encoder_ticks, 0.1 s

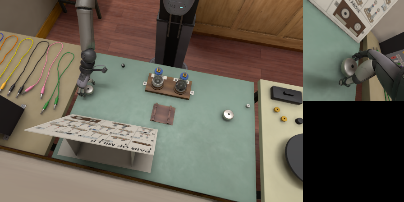R joints 111 52 22 81 59 20 -98, 559 -386 23, 0 -1 -100, 94 -34 0, 73, tips 13 -3 104, 19 82 105, 5 82 105, -8 33 55. Torso joints 808. Base. Camera 938 32 897, -40 -7 -91, -21 98 2
3312,2634,2295,2975,2723,2279,931,73,13,-3,104,19,82,105,5,82,105,-8,33,55,808,0,0,2048

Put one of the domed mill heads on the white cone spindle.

3311,2634,2295,2974,2723,2278,931,65,13,4,104,19,76,105,5,77,105,-8,33,55,808,0,0,2048
